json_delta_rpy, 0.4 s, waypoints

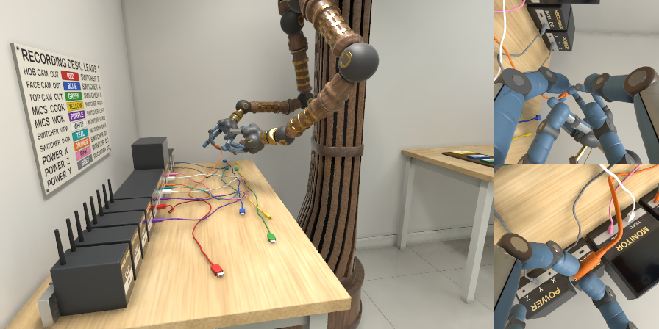R 506 -51 139, 53 47 -71, 58 40 71, 7, tips 0 -10 162, 115 0 177, 0 16 161, -115 0 177. L 390 164 207, 85 -50 -15, 45 56 69, 31, tips 0 25 179, 25 0 179, 0 -26 179, -26 0 179. Base. Camera 222 1488 436, 7 -97 -25, -100 -6 -3

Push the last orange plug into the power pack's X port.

{"right": {"position": {"x": -1.7, "y": 7.0, "z": 11.2}, "rotation": {"roll": 8.8, "pitch": -8.9, "yaw": 11.5}, "grip": 0.00, "thumb": {"thumb_x": 0.0, "thumb_y": 5.5, "thumb_z": -4.2}, "index": {"index_x": 0.1, "index_y": -0.1, "index_z": -0.1}, "middle": {"middle_x": 0.0, "middle_y": -8.1, "middle_z": -5.7}}, "left": {"position": {"x": 0.2, "y": 0.2, "z": -0.2}, "index": {"index_x": -0.1, "index_y": 0.1, "index_z": 0.0}, "middle": {"middle_x": 0.1, "middle_y": -0.1, "middle_z": 0.0}, "ring": {"ring_x": 0.2, "ring_y": 0.1, "ring_z": -0.1}}, "base": {"forward": 0.1, "left": 0.0, "turn_left": 0.0}}
